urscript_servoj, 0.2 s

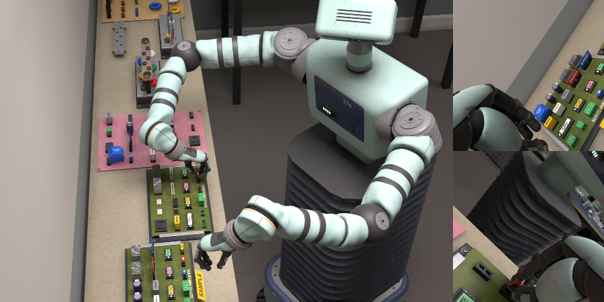R joints 78 60 -75 87 -88 107 37, 447 -203 846, -6 4 -100, -84 54 7, 0, tips 13 32 105, 21 44 106, 6 45 105. L joints 81 41 -23 60 101 -102 11, 681 200 1024, 0 0 -100, -71 70 0, 10, tips 13 -28 105, 18 -51 105, 4 -51 106. Torso joints 194. Base. Camera 1195 930 2160, -45 -59 -67, -80 60 0
servoj([1.3636, 1.0477, -1.3107, 1.5219, -1.5398, 1.8701, 0.6527]) # right
rq_move(255) # right
set_thumb([0.013, 0.032, 0.105]) # right
set_index([0.021, 0.044, 0.106]) # right
set_middle([0.006, 0.045, 0.105]) # right
servoj([1.4123, 0.7190, -0.4097, 1.0532, 1.7698, -1.7755, 0.1890]) # left
rq_move(223) # left
set_thumb([0.013, -0.028, 0.105]) # left
set_index([0.018, -0.051, 0.105]) # left
set_middle([0.004, -0.051, 0.106]) # left
set_torso([0.194])
set_base([0.000, 0.000, 0.0000])

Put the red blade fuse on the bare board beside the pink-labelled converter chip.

servoj([1.3562, 1.0428, -1.3127, 1.5163, -1.5416, 1.8624, 0.6499]) # right
set_thumb([0.016, 0.048, 0.098]) # right
set_index([0.018, 0.036, 0.103]) # right
set_middle([0.005, 0.038, 0.101]) # right
servoj([1.4127, 0.7187, -0.4099, 1.0522, 1.7695, -1.7753, 0.1884]) # left
set_index([0.018, -0.051, 0.106]) # left
